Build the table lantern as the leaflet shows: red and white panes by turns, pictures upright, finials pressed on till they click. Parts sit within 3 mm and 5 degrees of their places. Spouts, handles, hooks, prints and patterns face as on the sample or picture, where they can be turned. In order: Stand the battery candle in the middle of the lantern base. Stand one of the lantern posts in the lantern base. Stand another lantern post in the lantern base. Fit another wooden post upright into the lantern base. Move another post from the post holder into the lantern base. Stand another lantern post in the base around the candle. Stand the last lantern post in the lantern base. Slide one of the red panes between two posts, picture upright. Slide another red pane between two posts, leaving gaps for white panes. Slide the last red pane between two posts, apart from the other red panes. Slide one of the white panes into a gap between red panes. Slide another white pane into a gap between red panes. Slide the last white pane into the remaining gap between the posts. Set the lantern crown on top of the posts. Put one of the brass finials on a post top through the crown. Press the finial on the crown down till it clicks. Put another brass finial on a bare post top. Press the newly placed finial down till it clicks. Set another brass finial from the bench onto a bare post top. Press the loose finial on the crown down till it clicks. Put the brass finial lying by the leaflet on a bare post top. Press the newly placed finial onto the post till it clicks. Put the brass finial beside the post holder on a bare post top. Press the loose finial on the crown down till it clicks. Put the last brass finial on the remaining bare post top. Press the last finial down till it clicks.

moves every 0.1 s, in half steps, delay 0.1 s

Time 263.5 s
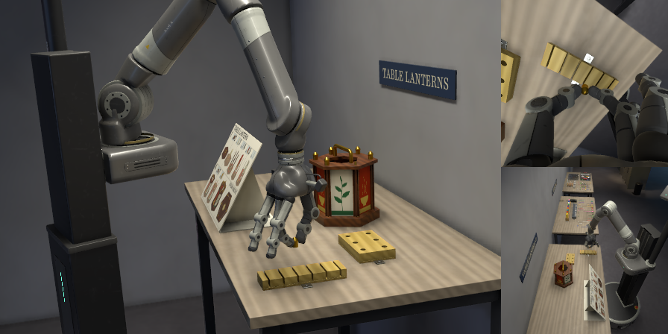C514 R519629604501600500420500440011t500483676i530596676m500517678r470599674e478481650

R551462591501502502500
R551462591
R551462591500502500500
R550462589
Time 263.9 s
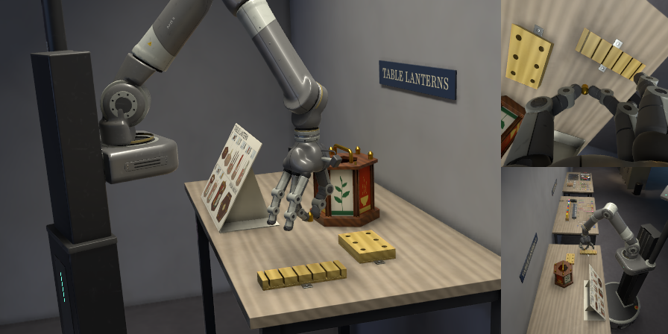C514 R530621624500600500419500441011t500483676i530595676m500517678r470596676e475478664

R550462589
R551462591500502500500e490498540
R551464591
R551462591
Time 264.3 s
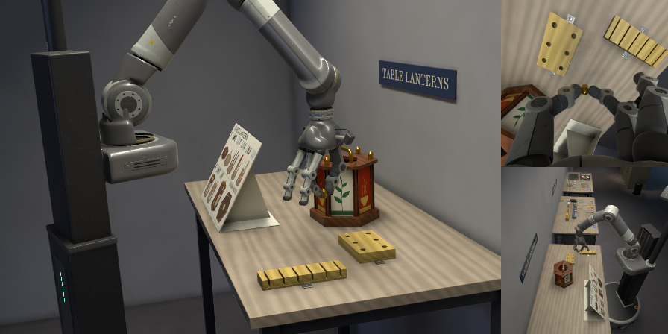C514 R541612644500600499418500442011t500483676i530595677m500517678r470596676e473478674

R551462591502502499500
R551464591
R551464591
R551462591500502500500
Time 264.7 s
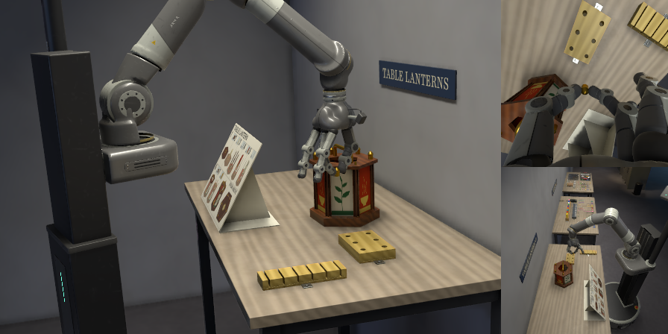C514 R553604664500600500418500443011t500483676i530595677m500517678r470596676e473480683

R550464589
R548472588
R542486577503502500500
R532508559
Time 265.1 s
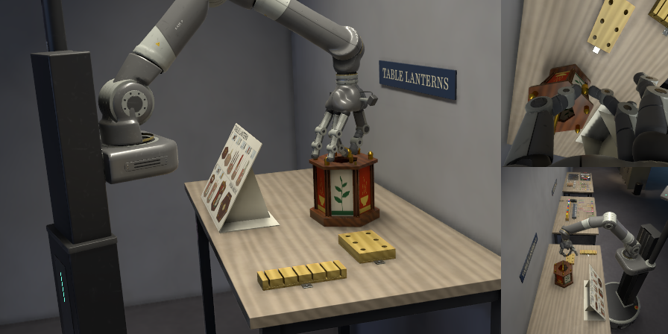C514 R563597684500600499417499444011t500483676i530595677m500517678r470596676e476485691

R520522536
R509526513
R501520502
hold
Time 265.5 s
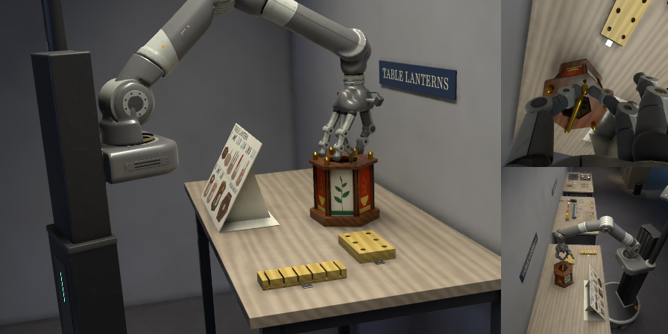C514 R567601690500600500417500445011t500483676i530595677m500517678r470596676e479489693

hold
hold
hold
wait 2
R500506500
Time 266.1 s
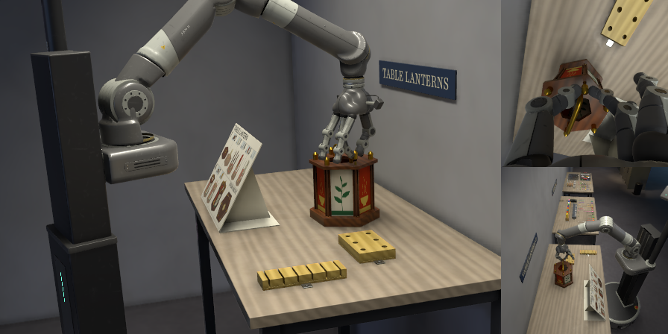C514 R567602690500600500417500445011t500483676i530595677m500517678r470596676e478489693

R502512499
R502516499
R501514502
R498512501
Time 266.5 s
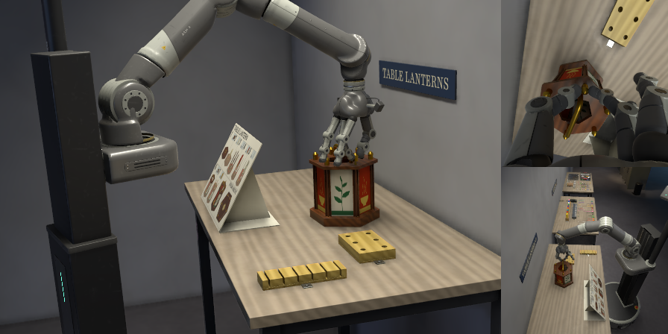C514 R567604690500600500417500445011t500483676i530595677m500517678r470596676e480490693

R500510500
R500508500
hold
hold
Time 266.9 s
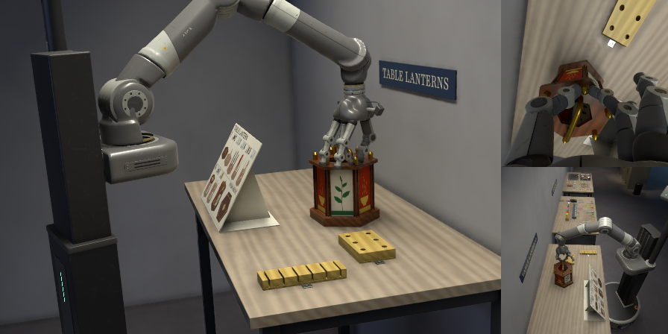C514 R567606690500600500417500445011t500483676i530595677m500517678r470596676e480491693

Rt500507498m500489496
Rt500502499m500496499
Rt500499500m500501500
Rt500498500m500502500
Rt500497500m500503500
Rt500497500m500503500
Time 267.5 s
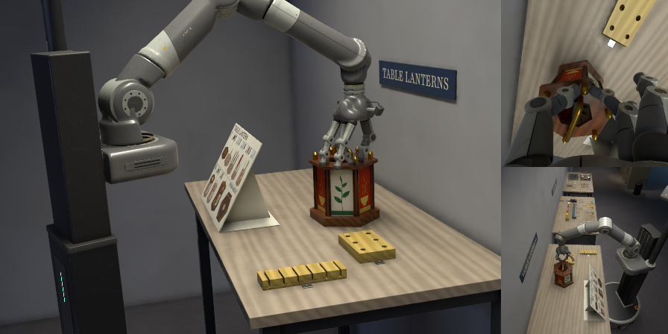C514 R567606690500600500417500445016t500480676i530595677m500519678r470596676e480491693

hold
Rt500497500i500514493m500501500r500513493
R500498500i500517491r500520489
R500490500i500521487r500520488
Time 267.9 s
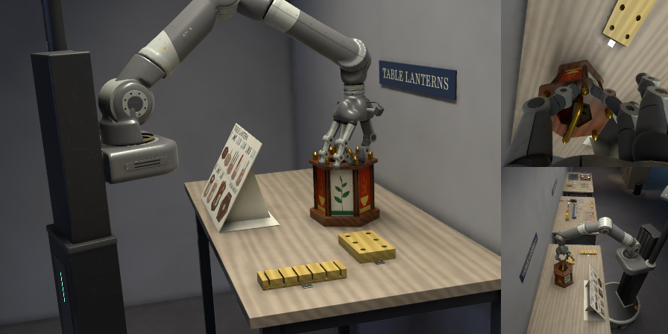C514 R567606690500600500417500445021t500477676i530606671m500521678r470607670e480491693

R500480500i500516488r500515489
R499476498i500510492r500510492
R496478498i500505496r500507494
Ri500505496
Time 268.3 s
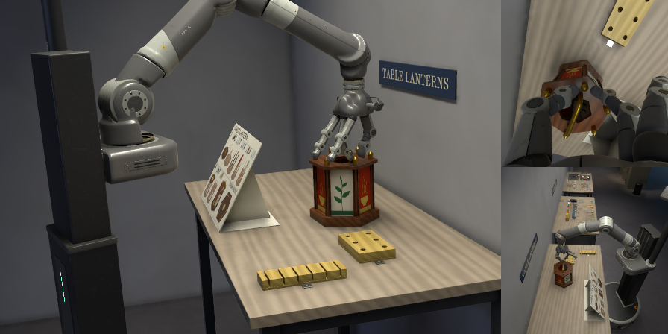C514 R567602690500600500417500445021t500477676i530619662m500521678r470623659e478489693

R499496498i500505496
Ri500503497
hold
Rt500504500i500502498m500496500
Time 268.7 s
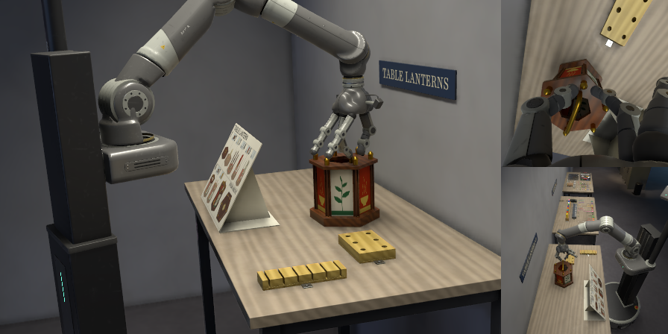C514 R567601690500600500417500445021t500477676i530623658m500521678r470624657e478489693

Rt500505500m500495500
Rt500505500m500495500
Rt500505500m500495500
Rt500505500m500495500
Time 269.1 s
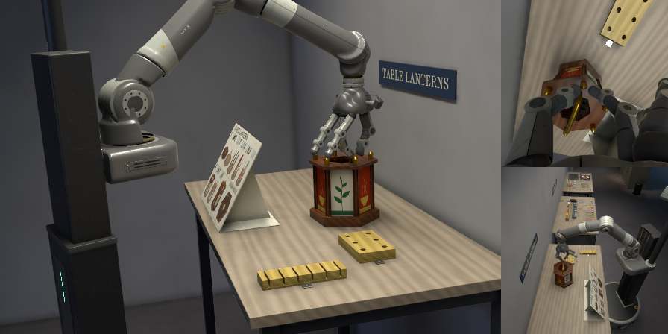C514 R567601690500600500417500445011t500482676i530625657m500516678r470624657e478489693

Rt500505500m500495500
Rt500505500m500495500
Rt500505500m500495500
R500502500t500505500m500495500
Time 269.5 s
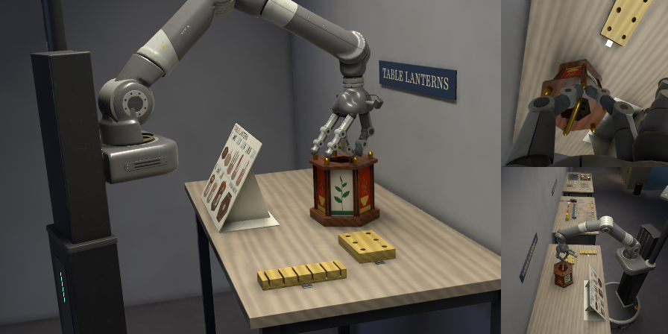C514 R567601690500600500417500445000t500487676i530625657m500510678r470624657e478489693

R500510500t500506498i500498502m500491496r500498501
R500520500t500514493i500493506m500479489r500494505
R498528501t500509496m500485493r500492506
R497538500t500504499i500492506m500493498r500492506
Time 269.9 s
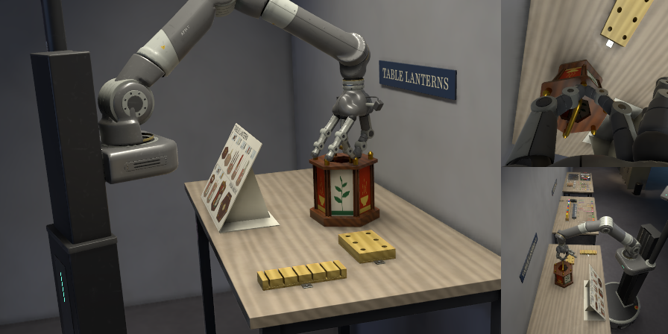C514 R567603690500600500417501445000t500491674i530619661m500508677r470619661e479489693

R497540500i500493505r500493505e510510499
R498536501m500491497r500496503e509508498
R496520501i500499501r500500501e502504499
R496500501e494498500
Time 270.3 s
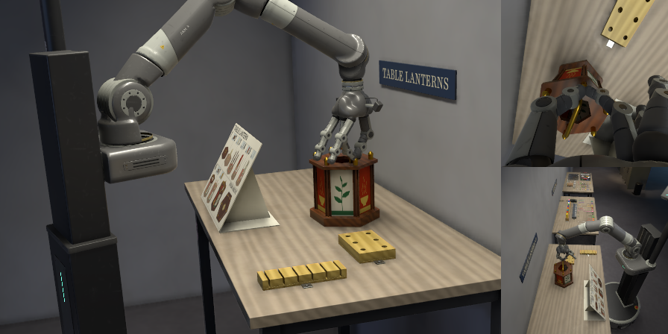C514 R567603690501600500417501445000t500491675i530613666m500509678r470614666e479489692

R497490500i500502498r500502499e494494500
R497484500r500502498e496492498
R500486500r500503497e496494498
Rt500505498m500492497r500501499e497498500
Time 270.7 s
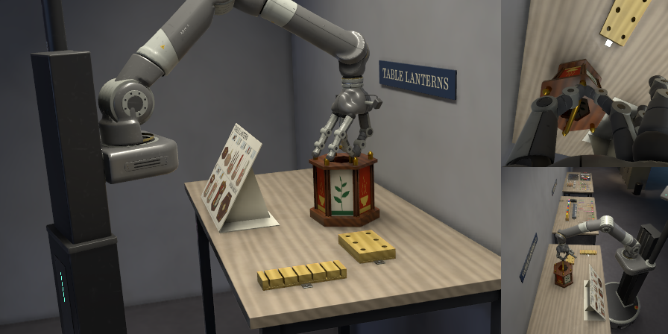C514 R566601690500600500417500445000t500490676i530615664m500507678r470616664e478488692

Rt500506497i500500501m500491496r500499501
Rt500507497i500499501m500489495r500497502
R500496500
R500486500t500497499i500501499m500500498r500501499
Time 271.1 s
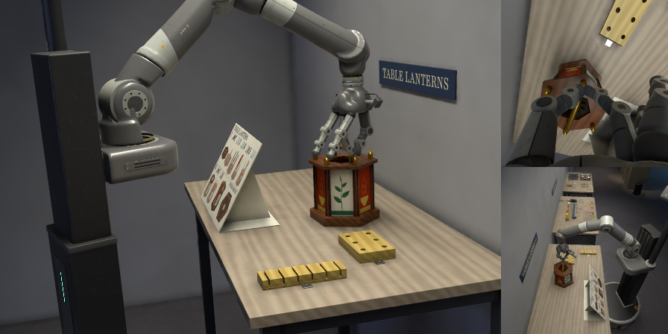C514 R566600690500600500417500445000t500490676i530614665m500508678r470614665e478488692

R500472500t500483501i500507495m500521501r500507495
R499444496t500469500i500510492m500533500r500510492
R499420490m500533500
R498408470t500476499
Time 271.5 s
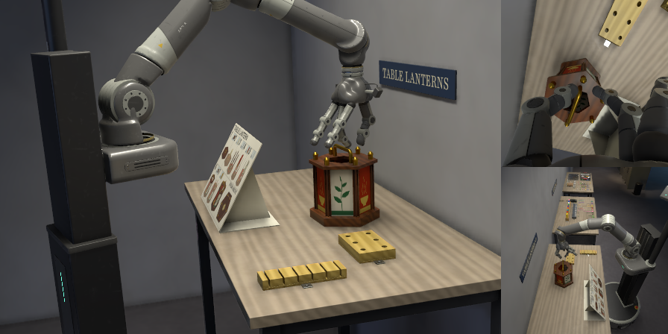C514 R566589689500600500417500445046t500466677i530622660m500536678r470623659e474484690

R499408453i500504496r500502498
R499426446
R500452448
R501484465i500503497
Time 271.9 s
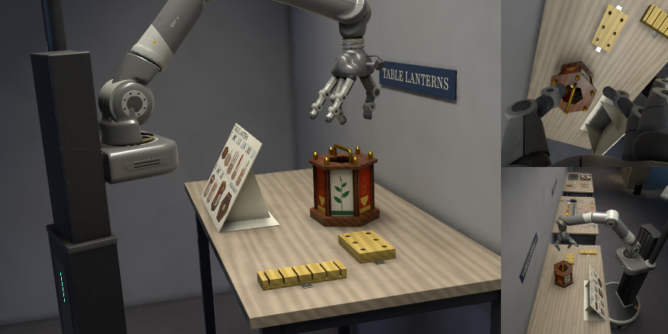C514 R566573678500600500417500445069t500453676i530621660m500545678r470624657e471479684

R501504483
R499510493
hold
Ri500503497
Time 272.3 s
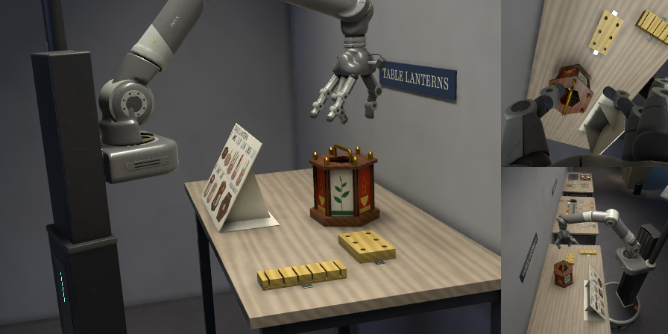C514 R566574675500600500417500445070t500452676i530620661m500545678r470625657e471479684

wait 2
Ri500503497
hold
Ri500503497
Ri500503497
Ri500503497
hold
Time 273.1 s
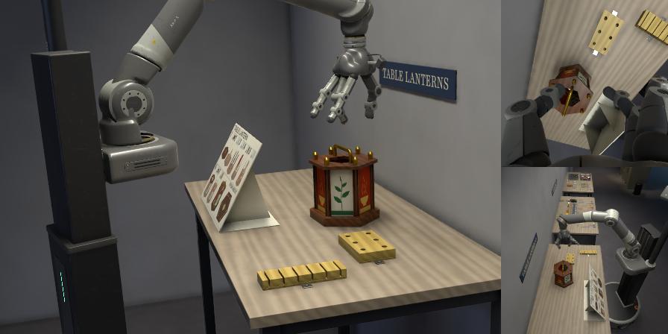C514 R566574675500600500417500445070t500452676i530616665m500545678r470625657e471479684

Ri500505496
Ri500506495
hold
Ri500505496
Ri500505496
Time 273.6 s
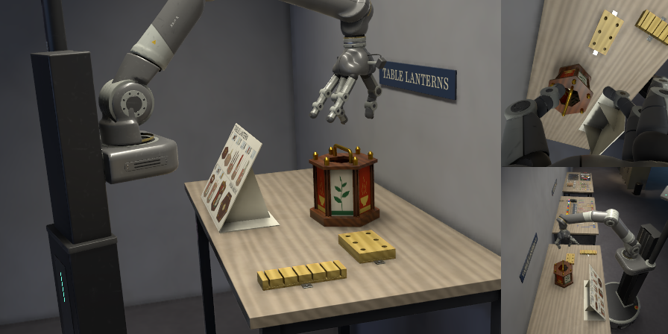C514 R566574675500600500417500445070t500452676i530618662m500545678r470625657e471479684

Ri500505496
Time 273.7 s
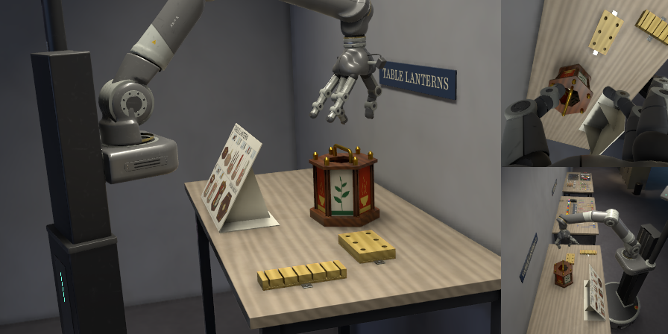C514 R566574675500600500417500445070t500452676i530620661m500545678r470625657e471479684

Ri500503497
done
